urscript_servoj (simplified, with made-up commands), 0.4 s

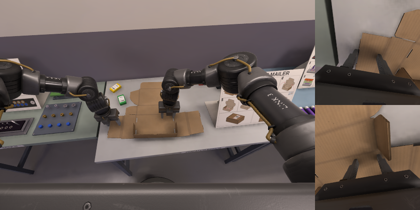R joints 81 3 -117 75 -61 -2 -18, 521 -62 15, 1 0 -100, 2 -100 0, 55. L joints 83 34 -122 100 -51 -9 -25, 471 252 15, 1 -8 -100, 3 -100 8, 55. Torso joints 852. Base. Head 0 54. Camera 119 0 688, 58 0 -81, 0 -100 0
right: servoj([1.4083, 0.0456, -2.0421, 1.3020, -1.0695, -0.0384, -0.3061])
right: rq_move(128)
left: servoj([1.4560, 0.5934, -2.1350, 1.7436, -0.8853, -0.1646, -0.4339])
left: rq_move(127)
set_torso([0.852])
set_base([0.000, 0.000, 0.0000])
set_head([-0.0004, 0.9507])

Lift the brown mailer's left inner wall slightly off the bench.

right: servoj([1.3913, 0.0369, -2.0514, 1.2720, -1.0547, -0.0331, -0.3242])
left: servoj([1.4452, 0.5975, -2.1208, 1.7331, -0.8598, -0.1483, -0.4508])
set_torso([0.851])
set_base([0.000, 0.000, 0.0010])
